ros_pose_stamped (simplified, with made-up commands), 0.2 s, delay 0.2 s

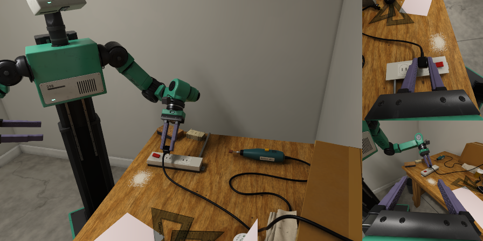R 393 -144 243, -2 95 -31, 100 1 -3, 80. L 451 236 78, 46 -51 -73, -74 -67 0, 25. Camera 1202 -70 602, -80 39 -46, 47 88 -6
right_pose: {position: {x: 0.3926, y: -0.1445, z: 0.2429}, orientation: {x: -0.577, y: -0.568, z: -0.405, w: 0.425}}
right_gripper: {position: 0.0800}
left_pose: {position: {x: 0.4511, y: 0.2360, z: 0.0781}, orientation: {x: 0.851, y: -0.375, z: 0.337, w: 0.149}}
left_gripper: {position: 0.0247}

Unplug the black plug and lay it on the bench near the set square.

right_pose: {position: {x: 0.3926, y: -0.1445, z: 0.2430}, orientation: {x: -0.577, y: -0.568, z: -0.405, w: 0.425}}
left_pose: {position: {x: 0.4986, y: 0.2571, z: 0.0787}, orientation: {x: 0.865, y: -0.301, z: 0.382, w: 0.126}}
left_gripper: {position: 0.0150}
